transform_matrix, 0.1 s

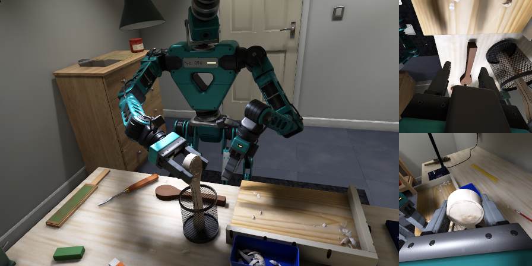R 646 150 216, 28 89 -37, 95 -30 0, 60. L 490 205 111, 21 -37 -91, 96 -9 26, 58. Camera 1149 351 608, -83 -30 -47, -30 95 -8
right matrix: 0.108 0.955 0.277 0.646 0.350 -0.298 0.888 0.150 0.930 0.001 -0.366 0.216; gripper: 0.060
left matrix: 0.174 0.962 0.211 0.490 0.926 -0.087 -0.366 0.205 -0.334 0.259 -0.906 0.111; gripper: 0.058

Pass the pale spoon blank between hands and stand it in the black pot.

right matrix: 0.107 0.954 0.278 0.647 0.350 -0.298 0.888 0.150 0.930 0.002 -0.367 0.212; gripper: 0.050
